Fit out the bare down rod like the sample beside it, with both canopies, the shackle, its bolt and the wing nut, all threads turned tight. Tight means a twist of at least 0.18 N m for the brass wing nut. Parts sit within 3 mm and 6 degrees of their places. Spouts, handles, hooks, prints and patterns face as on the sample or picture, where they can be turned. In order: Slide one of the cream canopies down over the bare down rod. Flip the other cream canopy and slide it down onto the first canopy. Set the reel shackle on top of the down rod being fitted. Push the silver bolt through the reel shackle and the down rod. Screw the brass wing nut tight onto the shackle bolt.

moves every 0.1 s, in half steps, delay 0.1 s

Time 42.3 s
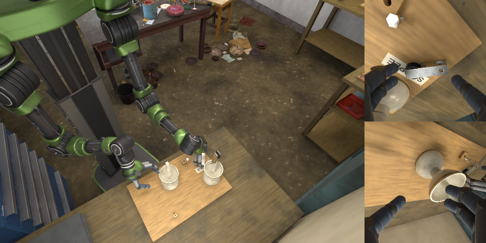C553 R461733343560580500550462578056t500463646i512537647m488534647e357709376 L525758383521598493543498590082t500550645i512451646m488450647e450705438

R484514474537572485500t500513500i500487500m500488500 L503488490513582508500
R485514476537572485500t500513500i500487500m500488500 L505488490513582508500
R488514479537572485500t500506500i500489500m500495500 L505488490512582509500
R490514478535572485500t500506500m500495500 L503488490513582508500
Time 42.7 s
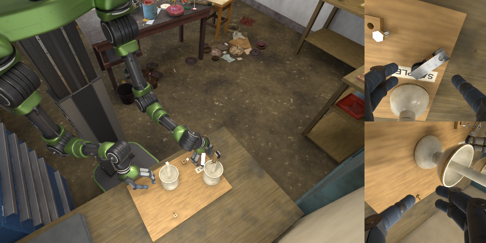C553 R459735337566575491571442539026t500478646i512522647m488520647e356709376 L526756381511599492581495558082t500550646i512451646m488451647e448705440

R494514479535572485500t500503499i500498499m500498499 L502486489512582509500
R497514480536574487500t500508497i500496498m500494498 L503488490511574507500
R500512481534574488500t500501500i500499500m500498500 L503490490508566505500
R501512480534574488500 L502492493508550504500
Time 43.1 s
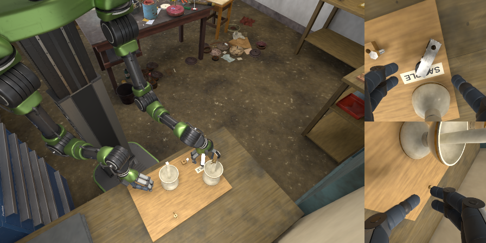C553 R458738333564572476571431485012t500486644i512515646m488515646e358709376 L526754379502600497600498507082t500550646i512451646m488451647e448706442

R506512481534574488500 L501494496505534502500
R508512480534574488500 L499496498503518501500
R508512480534574488500
R510512481535574490500
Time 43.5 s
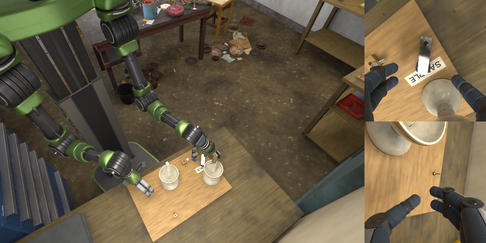C553 R459740329557574464553434447014t500484646i512515647m488515647e360709375 L527753378500600500599500488082t500550646i512451646m488451647e449706442

R513512483533574490500
R517510483533574490500
R519510482533574490500
R521512482533574490500
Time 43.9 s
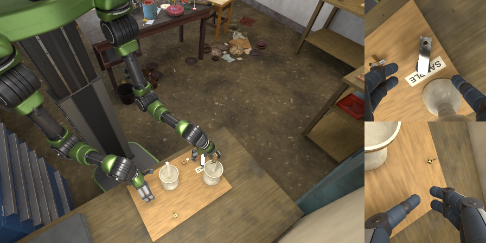C553 R461743325541580457513448416014t500484646i512515647m488515647e366708372 L527753378500600500599500487082t500550646i512451646m488451647e449706442

R524512483533576490500
R525512482533576492500
R528510483531576493500
R530510483531574493500
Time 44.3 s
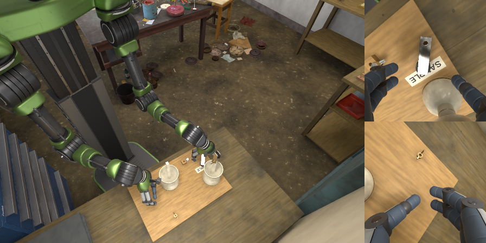C553 R465745322527586457475464410014t500484646i512515647m488515647e370708370 L527753378500600500599500487082t500550646i512451646m488451647e449706442

R532512484531574493500
R536512483531576493500
R539512484532576495500
R541512483532576495500
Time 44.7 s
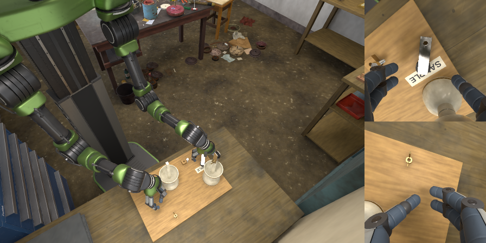C553 R471748319512593466435482426014t500484646i512515647m488515647e377707366 L527753378500600500599500487082t500550646i512451646m488451647e449706442

R543512482532576495500
R547512483530576495500
R547510483530574495500
R546510486528568496500
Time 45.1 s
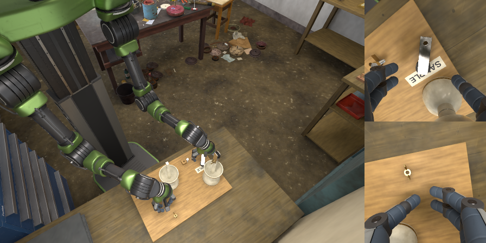C553 R478751316502598482408495462014t500484646i512515647m488515647e386704361 L527753378500600500599500487082t500550646i512451646m488451647e449706442

R540508488524560496500
R531506491518546498500
R519504495512530498500
R510502498506516498500
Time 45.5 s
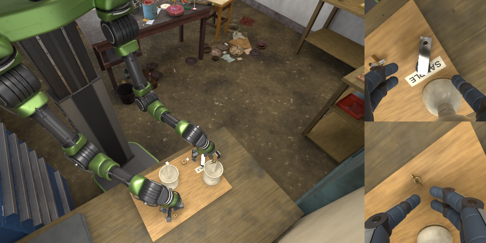C553 R486753314499600498400499499014t500484646i512515647m488515647e393701357 L527753378500600500599500487082t500550646i512451646m488451647e449706442

hold
hold
R498498501
hold
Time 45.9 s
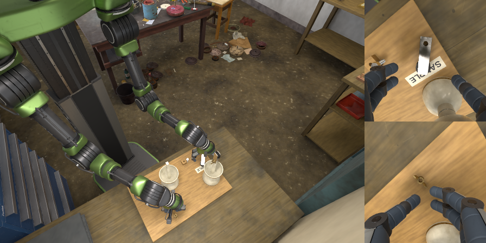C553 R488753314500600500400500506014t500484646i512515647m488515647e394701357 L527753378500600500599500487082t500550646i512451646m488451647e449706442

Lt500497500i500505501m500504500
R498504501 L498502501500498500500t500489500i500513501m500512500
R498510501 L498510501t500489500i500512500m500512500
R498520501 L498520501500496500500t500489500i500511500m500512500
R498528501 L498528501500494500500t500499500i500501500m500501500
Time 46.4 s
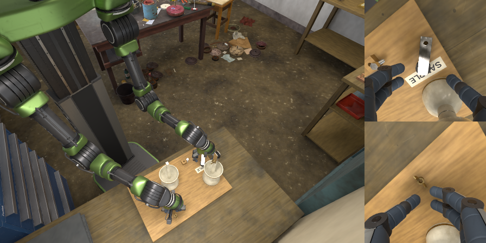C553 R488755314500600500400500506014t500484646i512515647m488515647e394701357 L527755378500600500599500488059t500539646i512463647m488462647e449706442

R498534501 L498534501500492500500t500494499i500505499m500505499
R498536501 L497536499t500495500i500505500m500505500
R498532501 L497532499500496500500t500495500
R498526501 L498526501t500497500i500503500
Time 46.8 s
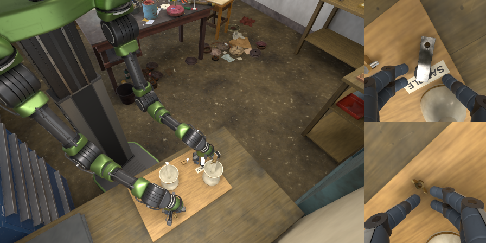C553 R488760314500600500400500506014t500484646i512515647m488515647e394701357 L527761378500600500600500492050t500534646i512467647m488467646e449706442

R498518501 L499518503t500491498i500507499m500506499
R498512501 L499512503t500499500i500501500m500501500
Li500499500
hold
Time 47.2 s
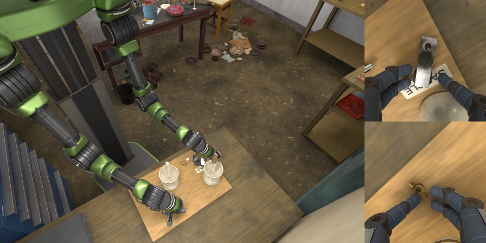C553 R487764314500600500400500506014t500484646i512515647m488515647e394700356 L527764378500600500600500492043t500530645i512471646m488470646e449706442

L498500501
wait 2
Rt500505500i500495500m500496500 Lt500496500i500504500m500504500
Ri500494500m500495500 Lt500488500i500512500m500512500
Rt500506500i500494500m500495500 Lt500488500m500512500
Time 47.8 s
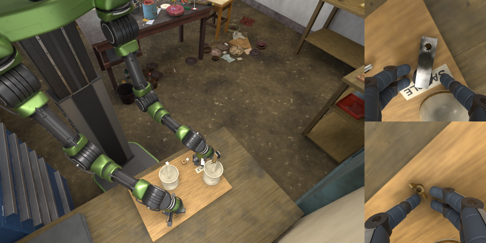C553 R488764314500600500400500506012t500485646i512515647m488514647e394700356 L527764378500600500600500492044t500531646i512470646m488470647e449706442

Rt500506500i500494500m500495500 Lt500488500i500512500m500512500
Rt500506500i500494500m500495500 Lt500497499i500502499m500502499
Rm500495500 Lt500494497i500503498m500505498
Rt500504498i500496498m500497499 Lt500489495i500507497m500508496
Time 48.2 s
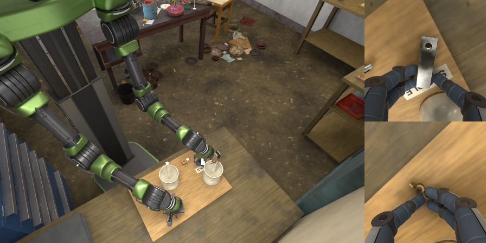C553 R488764314500600500400500506000t500492646i512507647m488508647e394700356 L527764378500600500600500492023t500520646i512480647m488480647e449706442

Rt500508496i500493496m500495497 Lt500488495i500508497m500510496
Rt500512494i500490495m500492496 Li500509498m500510497
Rt500511494i500489495
Rm500493497 Lt500490497
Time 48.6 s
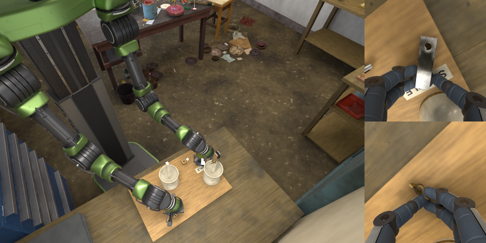C553 R488764314500600500400500506000t500495645i512506647m488504645e394700356 L527764378500600500600500492020t500518644i512481646m488481646e449706442

R498492501i500489495 L498492501
R498484501 L498482501
R494472500494494500500t500509496 L498464505497500503500
R489464500487488498500 L499446509494502506500
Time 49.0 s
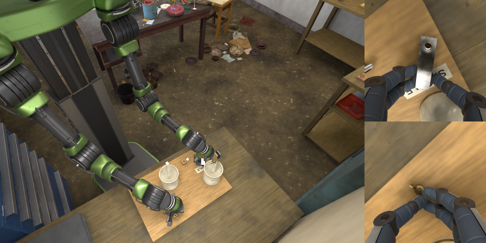C553 R488763314500600500400500506000t500496644i512506647m488503645e394700356 L527763378500600500600500492020t500518644i512481646m488481646e449706442

R480458499478476497500 L502422516488504513500
R471456496466466495500 L504402522480508520500
R464456494456454495500 L504384528473510527500
R458460496447448496500 L503376531467512531500
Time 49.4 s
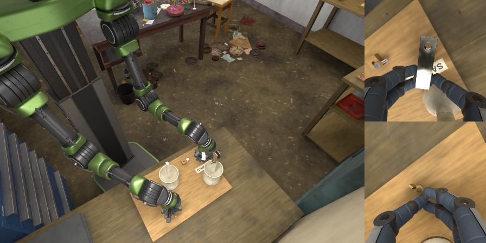C553 R485756313503599488400502493000t500496644i512506647m488503645e389703359 L527751380493600493599506490020t500518644i512481646m488481646e449706443

R456464497443446495500 L499372528464514534500
R457466499441446496500 L496372523459514540500
R460468500439446496500 L488372515456516543500
R462468501438446495500 L481374507453516547500
